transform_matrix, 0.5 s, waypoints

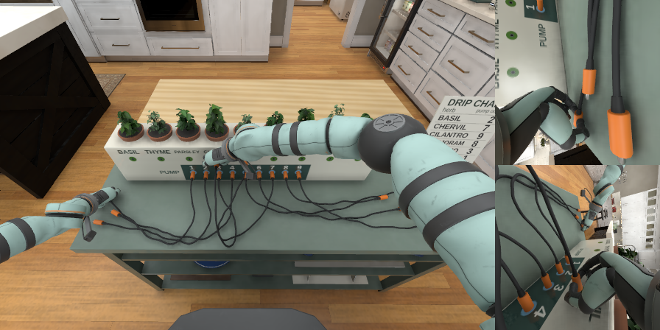R 568 98 891, 51 5 -86, -10 100 0, 2, tips 17 29 90, 16 49 91, 5 38 52. L 507 475 782, 39 52 -76, -80 60 0, 2, tips 15 -29 90, 16 -51 91, 6 -37 57. Base. Head 0 45. Camera 116 1 1410, 65 0 -76, 0 -100 0
right matrix: -0.853 -0.099 0.513 0.568 -0.086 0.995 0.050 0.098 -0.516 -0.001 -0.857 0.891; gripper: 0.002; thumb: 0.017 0.029 0.090; index: 0.016 0.049 0.091; middle: 0.005 0.038 0.052
left matrix: -0.452 -0.803 0.388 0.507 -0.614 0.596 0.518 0.475 -0.647 -0.004 -0.763 0.782; gripper: 0.002; thumb: 0.015 -0.029 0.090; index: 0.016 -0.051 0.091; middle: 0.006 -0.037 0.057
base: 0.000 0.000 0.000
head: 0.000 0.778

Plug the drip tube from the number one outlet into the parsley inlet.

right matrix: -0.844 -0.176 0.506 0.577 -0.154 0.984 0.086 0.099 -0.513 -0.005 -0.858 0.890; gripper: 0.000; thumb: 0.017 0.045 0.082; index: 0.019 0.034 0.081; middle: 0.006 0.038 0.052
left matrix: -0.455 -0.803 0.385 0.506 -0.613 0.596 0.518 0.476 -0.645 0.000 -0.764 0.778; gripper: 0.000; thumb: 0.017 -0.044 0.081; index: 0.018 -0.034 0.081; middle: 0.006 -0.037 0.054
